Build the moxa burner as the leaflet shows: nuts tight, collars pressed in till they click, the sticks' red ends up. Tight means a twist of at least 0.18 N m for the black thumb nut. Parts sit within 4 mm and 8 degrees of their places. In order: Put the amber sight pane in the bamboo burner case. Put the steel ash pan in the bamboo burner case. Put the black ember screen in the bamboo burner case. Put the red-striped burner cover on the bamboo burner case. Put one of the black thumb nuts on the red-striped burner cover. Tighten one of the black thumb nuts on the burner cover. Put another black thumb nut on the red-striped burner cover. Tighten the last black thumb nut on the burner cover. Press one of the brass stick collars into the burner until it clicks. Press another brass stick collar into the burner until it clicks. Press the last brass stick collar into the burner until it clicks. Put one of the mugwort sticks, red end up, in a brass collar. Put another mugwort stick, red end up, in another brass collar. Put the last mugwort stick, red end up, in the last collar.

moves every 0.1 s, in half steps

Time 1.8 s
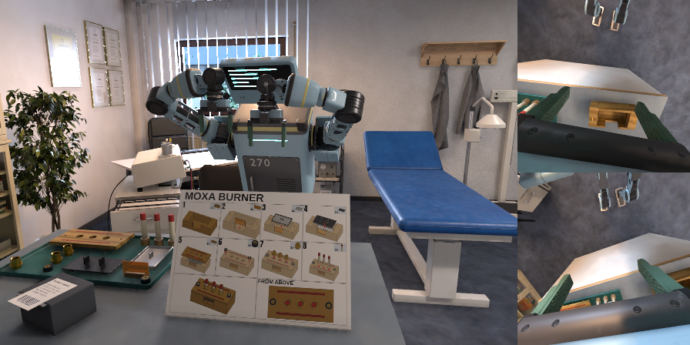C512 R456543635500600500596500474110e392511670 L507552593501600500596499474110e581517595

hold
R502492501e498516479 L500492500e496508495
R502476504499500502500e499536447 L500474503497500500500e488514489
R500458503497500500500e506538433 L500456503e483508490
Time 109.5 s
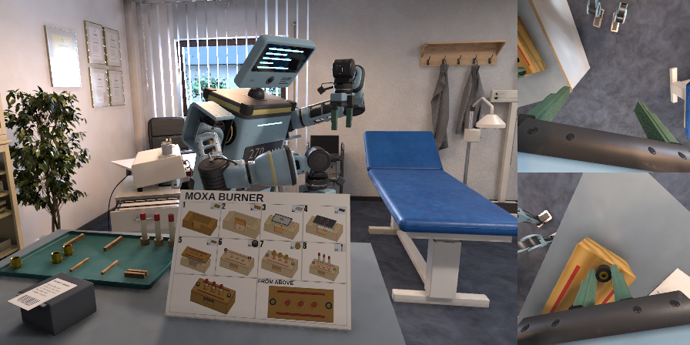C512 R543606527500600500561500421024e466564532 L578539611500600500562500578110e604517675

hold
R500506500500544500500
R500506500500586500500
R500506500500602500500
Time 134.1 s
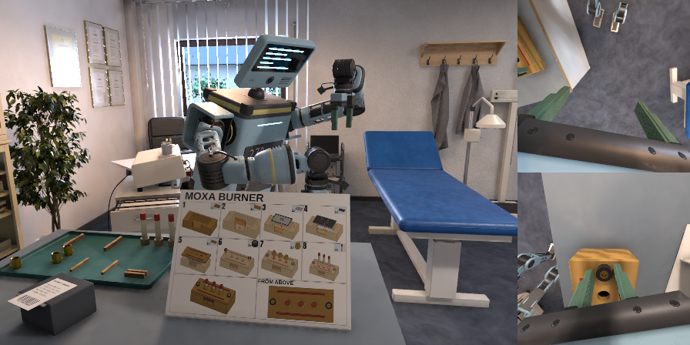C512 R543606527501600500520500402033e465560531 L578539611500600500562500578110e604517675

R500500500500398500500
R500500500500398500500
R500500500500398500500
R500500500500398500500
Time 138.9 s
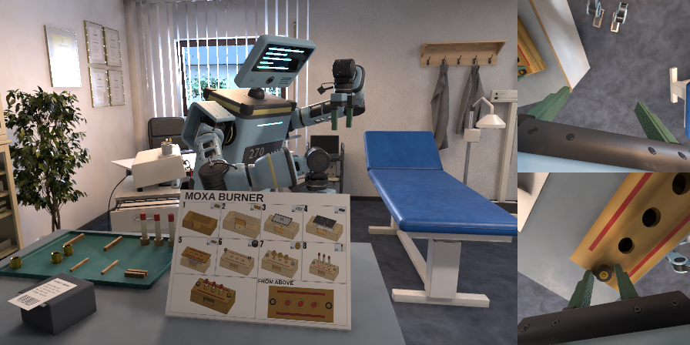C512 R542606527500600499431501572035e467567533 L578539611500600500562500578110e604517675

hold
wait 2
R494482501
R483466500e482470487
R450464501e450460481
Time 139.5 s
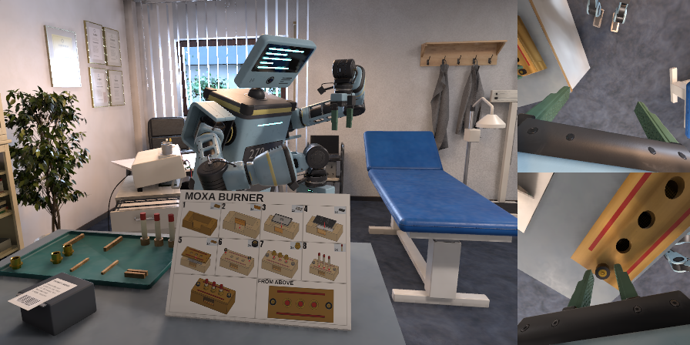C512 R541602527501600499431501572035e465565532 L578539611500600500562500578110e604517675

R417472502e417472485
R399480504e400480492
R394486503
R392492503
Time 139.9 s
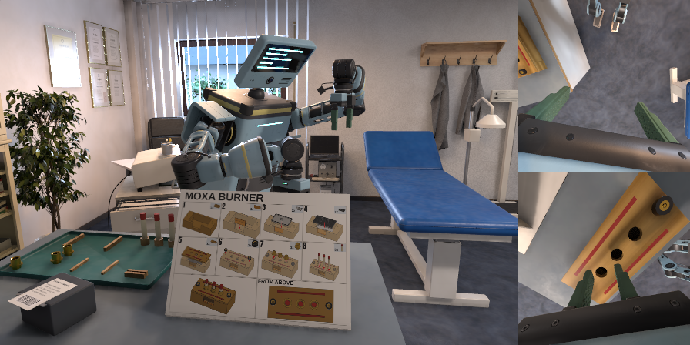C512 R521598528501600499431502573035e445559530 L578539611500600500562500578110e604517675

R390494505502502501500
R390496505
R392496503502500501503
R392498503
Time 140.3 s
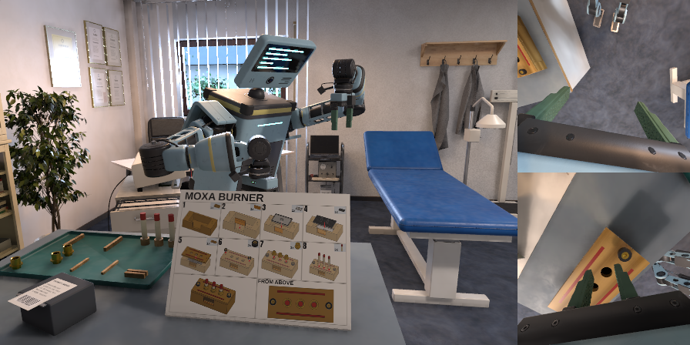C512 R497597528501600499432501573036e420549534 L578539611500600500562500578110e604517675

R392500503
R392502503
R392502503
R392502503e427414578
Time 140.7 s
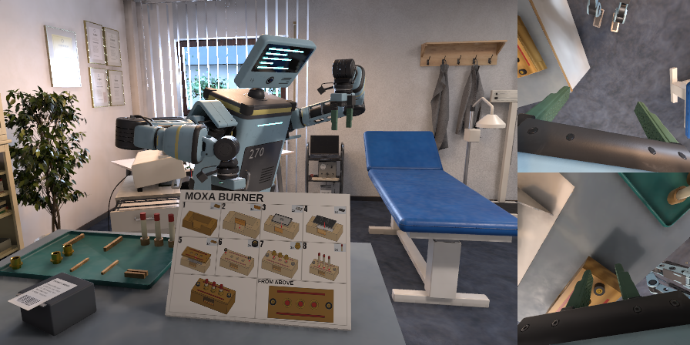C512 R473597529500600499432501573038e399530547 L578539611500600500562500578110e604517675

R389502504e438422583
R392504503500502500503e448432583
R392506503e459442581
R392508503502500501500e466452579
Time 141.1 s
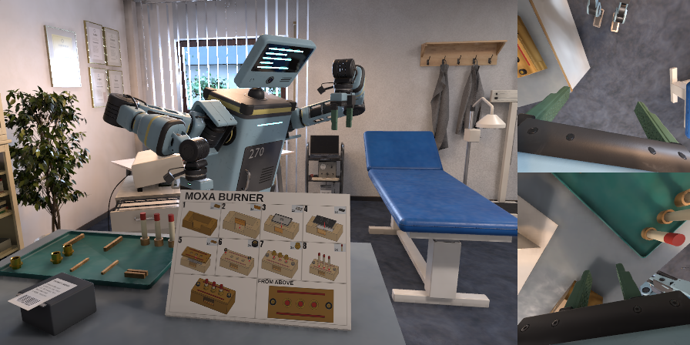C512 R449599529501600499432501574041e387515566 L578539611500600500562500578110e604517676

R392506503e471462575
R392506503e476470571
R392508503e480478565
R392510503e482486559
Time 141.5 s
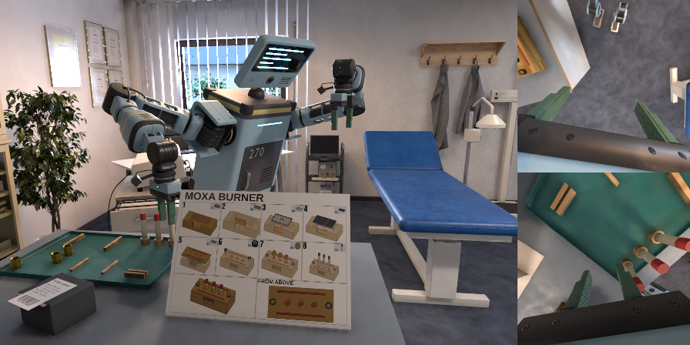C512 R425600530501600500432501573041e381508581 L578539611500600500562500578110e604517675

R390510502e484494553
R392512503e486500547
R392514503e488506541
R392514503502502501500e487510535
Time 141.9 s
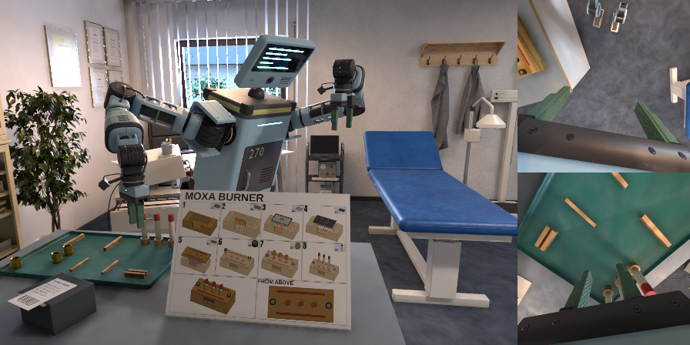C512 R401603530501600500432501573041e377508592 L578539611500600500562500578110e604517675

R393514504e487516528
R393516504e488520523
R392518503e489524519
R392520503e489530512
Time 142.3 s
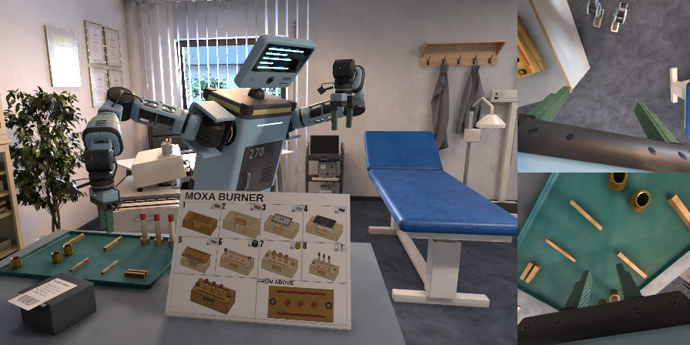C512 R377607531501600501433500574041e375513597 L578539611500600500562500578110e604517675

R394522503e488534506
R397526502e488538499
R403530504e490542493
R423528504e494538491
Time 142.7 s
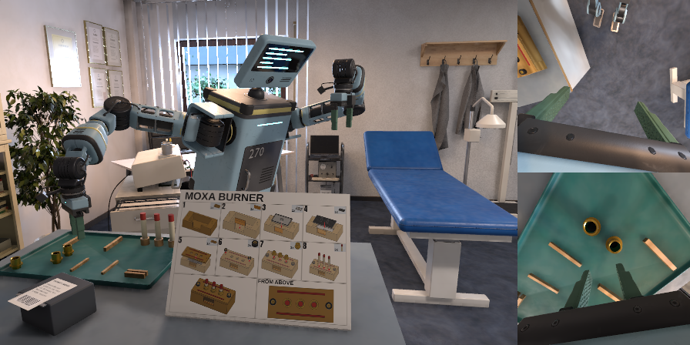C512 R355613531501600500433500574041e372521597 L578539611500600500562500578110e604517676

R447524501e495530489
R473514500e497516493
Re498504499
hold
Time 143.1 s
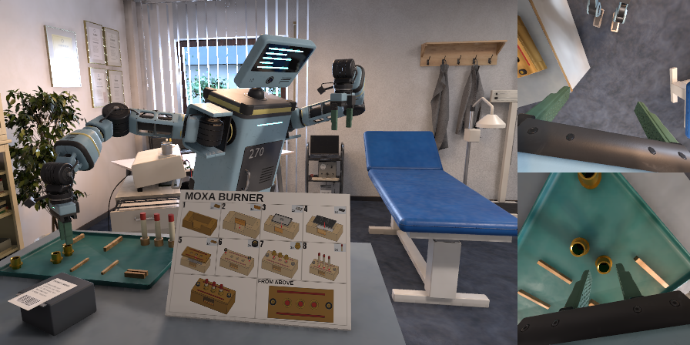C512 R347616532501600500433500574041e371526596 L578539611500600501562500578110e604517676

hold
R498510499
R497522498500500503500
R498526499
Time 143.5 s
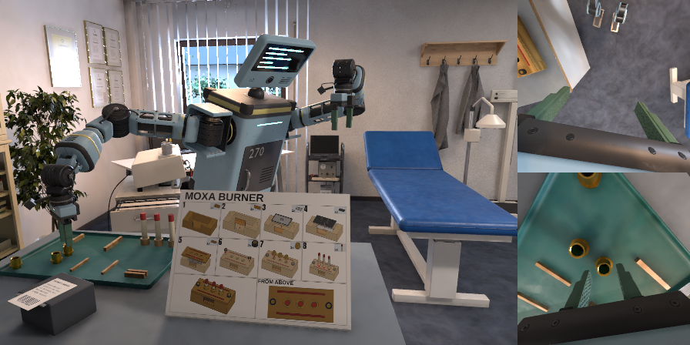C512 R347618531500600500433500574041e371527595 L578539611500600500562500578110e604517676

R500524500
R500520500
R500518500
R500510500
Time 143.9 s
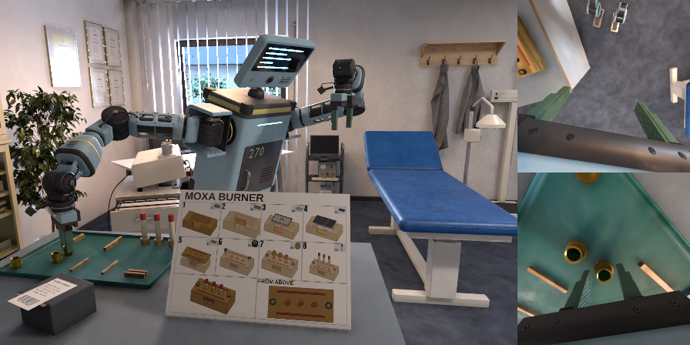C512 R347623531499600500433499574041e371529593 L578539611500600500562500578110e604517676

R500504500
hold
hold
R500500500500500500476
hold
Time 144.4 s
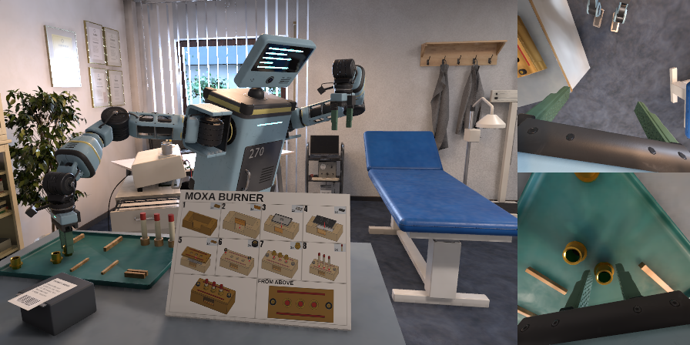C512 R347624531499600500433499574033e371529593 L578539611500600500562500578110e604517676

hold
hold
hold
hold
R511482498500500500492
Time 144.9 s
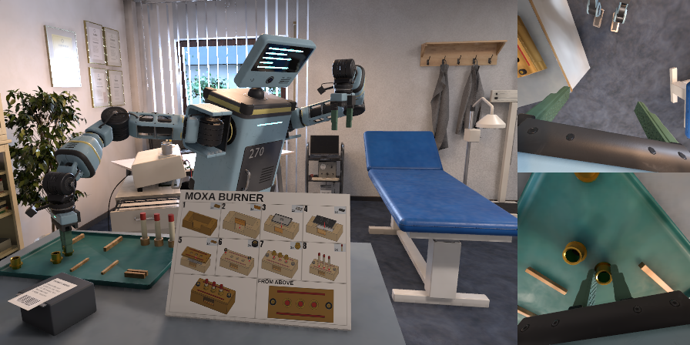C512 R347623531499600500433499574024e371529593 L578539611500600500562500578110e604517676

R526466499500498500500
R556462498500494500500e503464517
R584466499500492500500e506460516
R598468497500492500500
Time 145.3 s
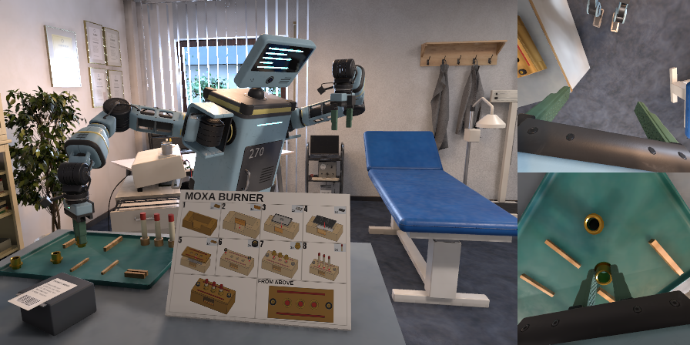C512 R361615531498600500430499571024e372521596 L578539611500600501562500578110e604517676

R603472498498490499500
R606474497500488497500
R606476497501488498500e510474490
R607478496501490498500e511480485
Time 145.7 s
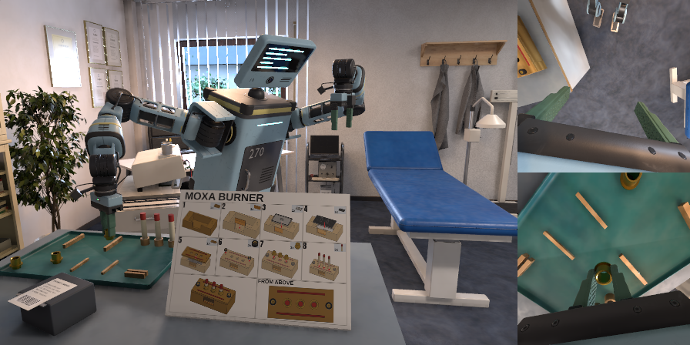C512 R384609531499600500424499565024e375513595 L578539611500600500562500578110e604517675

R606480497501490498500e510482480
R606480497501488498500e510486475
R607480496498488499500e511490468
R606484497500486500500e512496462
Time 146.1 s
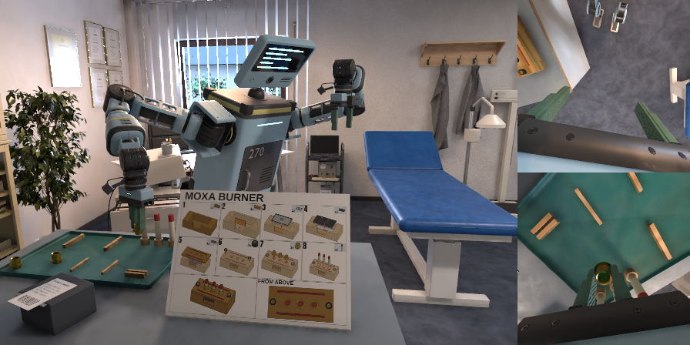C512 R408605530499600499418500558024e377510590 L578539611500600501562499578110e604517675

R606484497501486498500e512502457
R607484496501488498500e513508451
R607484496500488500500e515514444
R606486497500486500500
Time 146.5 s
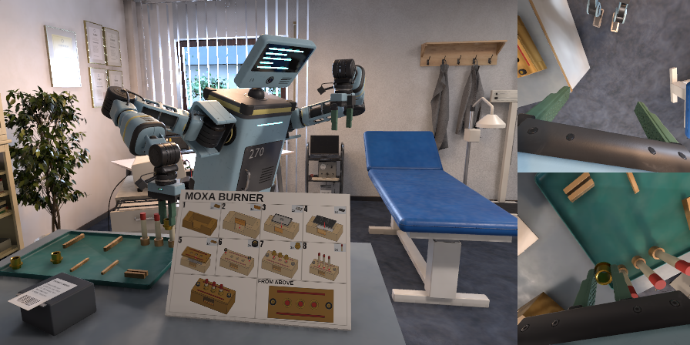C512 R431601530499600500413499549024e381511579 L578539611500600501562500578110e604517675

R606486497500488497500
R606488497500488497500
R608488497500486500500
R608488497500486500500
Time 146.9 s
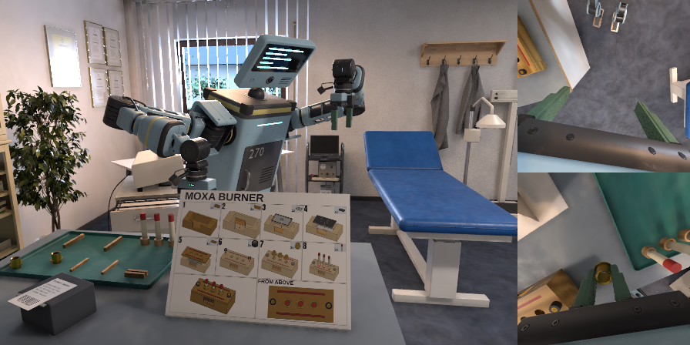C512 R455598530499600500408499540024e387518563 L578539611500600500562500578110e604517675

R607490496501488498500
R607492496501488498500
R607492498500488500500
R607494498498488499500
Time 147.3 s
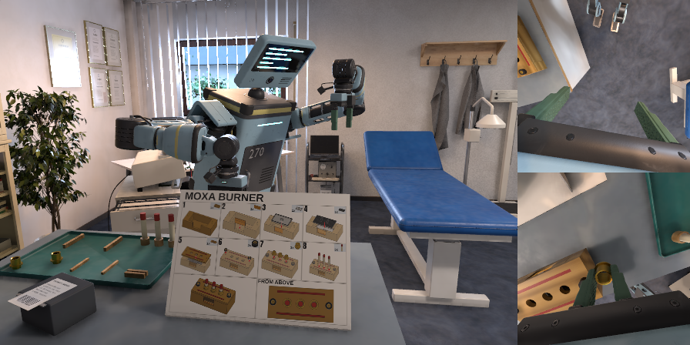C512 R478596529500600500405500532024e400533546 L578539611500600500562500578110e604517675

R608494497498488499500
R608496497500488500500e600576444
R608500497500488500500
R608502497498488499500
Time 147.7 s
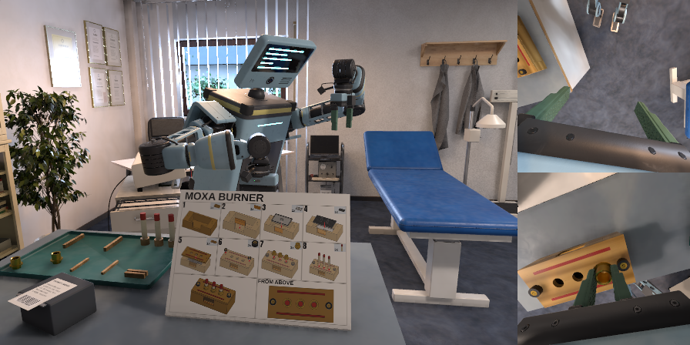C512 R502596529500600500403500523024e423550533 L578539611500600501562499578110e604517675

R606506497498490499500
R604510499498490499500
R600516498500490500500
R578520497
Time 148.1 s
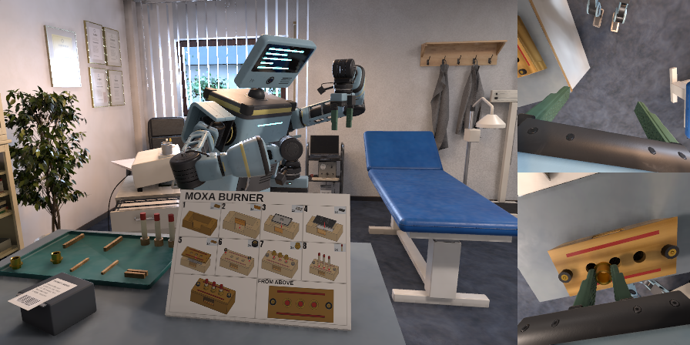C512 R524598529499600500401499515024e446559529 L578539611500600500562500578110e604517675

R553522499498496499500
R526514499
hold
R499500502
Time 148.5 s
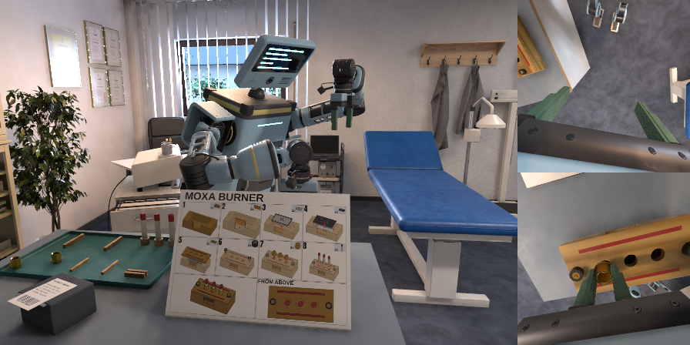C512 R529601528500600499401500514024e453561530 L578539611500600500562500578110e604517675

hold
hold
R499504502502498501500
R498506503
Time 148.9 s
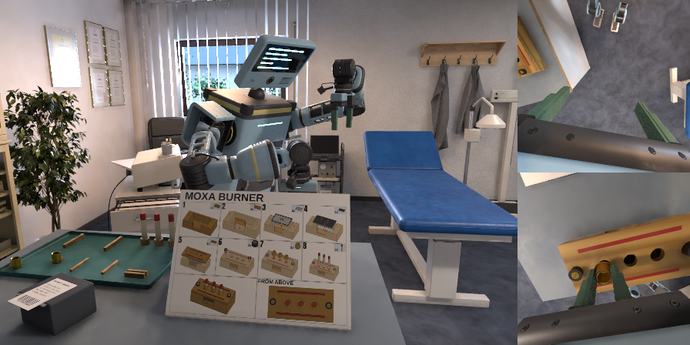C512 R529601529500600500401500514024e453561530 L578539611500600500562500578110e604517675

R498508503
R499510502
R499510502
R500510500
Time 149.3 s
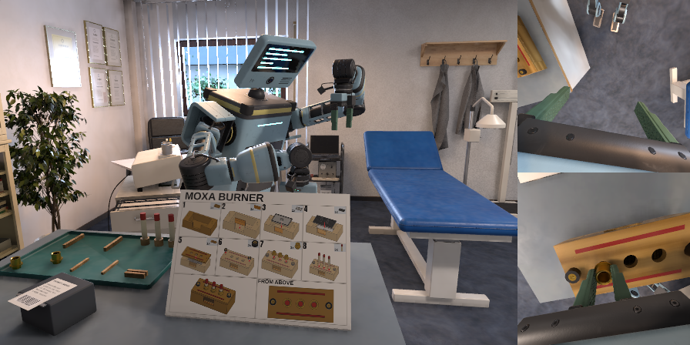C512 R529603529500600500401500514024e453562530 L578539611500600500562500578110e604517675

R500510500
R500510500
R500508500
R500506500
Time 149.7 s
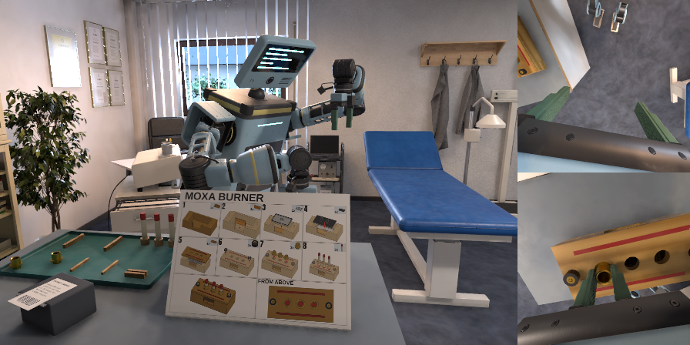C512 R529605529500600500401500514024e453563530 L578539611500600500562500578110e604517675

R500504500
R500504500
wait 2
R500508500
R500514500
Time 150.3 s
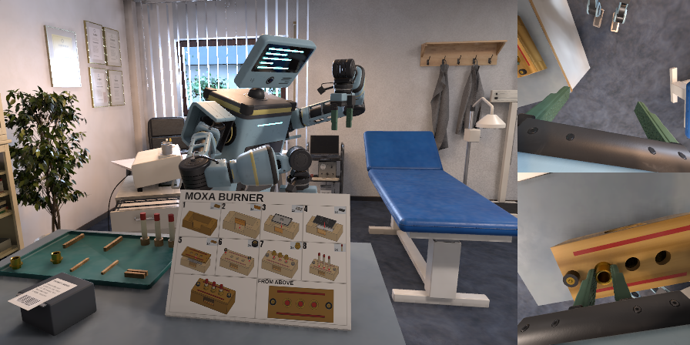C512 R529606529500600500401500514024e452563530 L578539611500600500562500578110e604517675

R500518500
R500524500
R500526500
R499528502
hold
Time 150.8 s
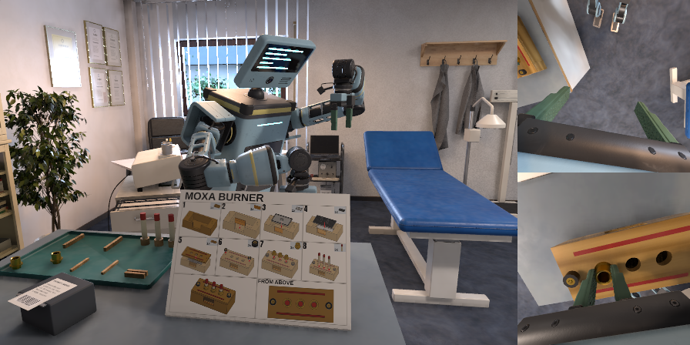C512 R529606529501600499401501514024e452563530 L578539611500600500562500578110e604517675

hold
R499522502
R499516502
R499510502
R499504502
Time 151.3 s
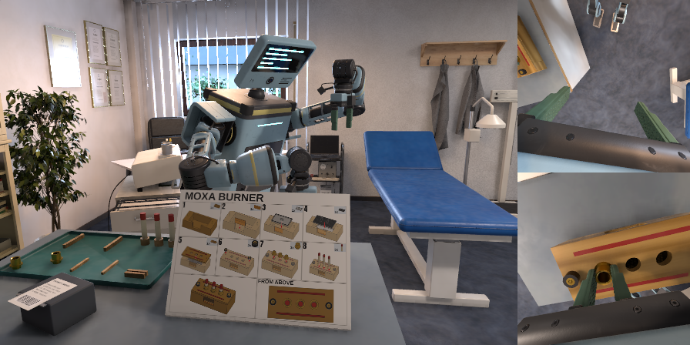C512 R529606529500600499401500514024e452563530 L578539611500600500562500578110e604517675

R499498502
R499494502
R499492502
hold
hold
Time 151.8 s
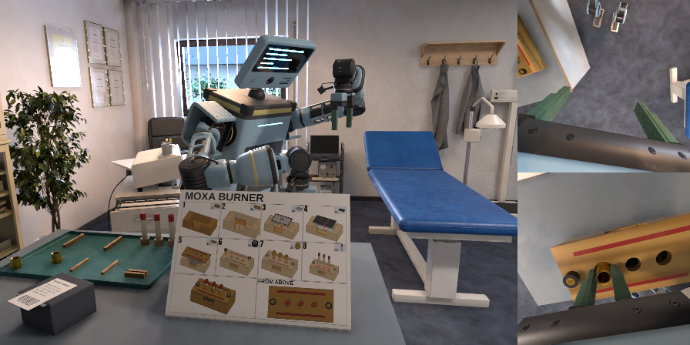C512 R529606529500600500401500513024e452563530 L578539611500600500562500578110e604517675

hold
R500494500
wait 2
R499500502500500500500
hold
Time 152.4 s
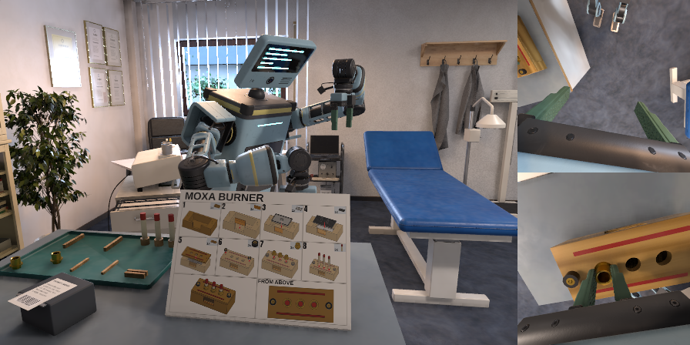C512 R529606529501600499401501514024e452563530 L578539611500600500562500578110e604517675

hold
hold
hold
R500500500
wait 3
R500500500500500500514
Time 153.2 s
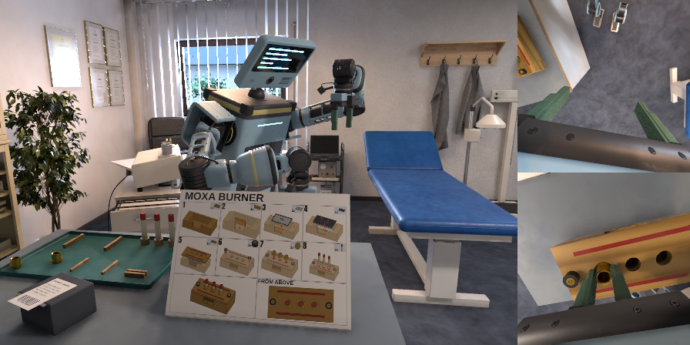C512 R529606529500600499401500514024e452563530 L578539611500600500562500578110e604517675

hold
hold
hold
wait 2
R500476500
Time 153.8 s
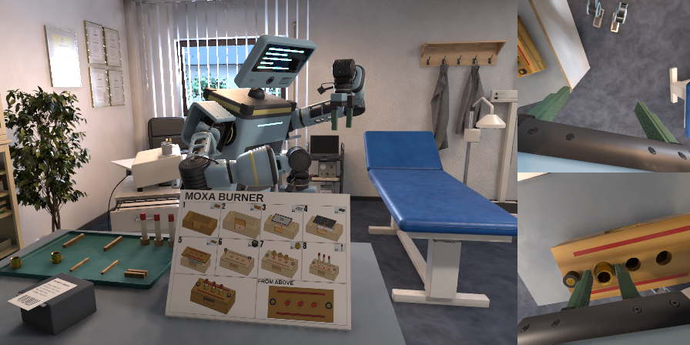C512 R529606529500600499401500514038e452563530 L578539611500600500562500578110e604517675

R493452500502498501500
R464452499
R429470496
R404480493
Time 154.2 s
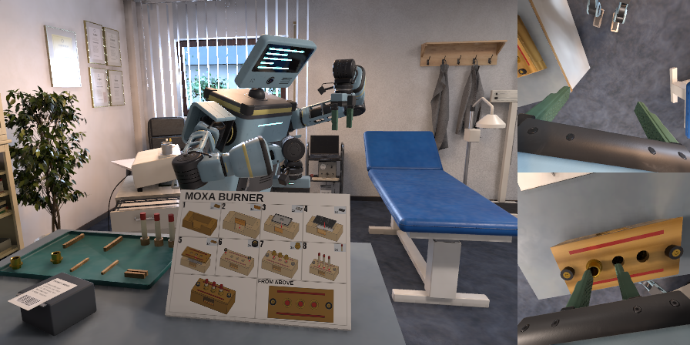C512 R521597529500600500401500513038e445559530 L579539611500600500562500578110e604517675

R394484493
R390488495
R390492495
R389496494
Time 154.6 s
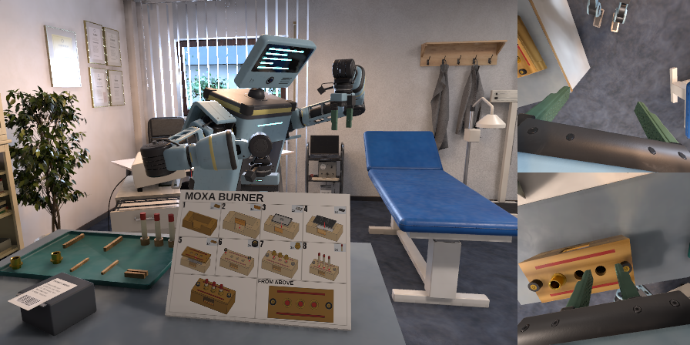C512 R497595527500600500401500513038e421549534 L578539611500600500562500578110e604517675

R389498494
R389500494
R390500495
R389502494e426422575
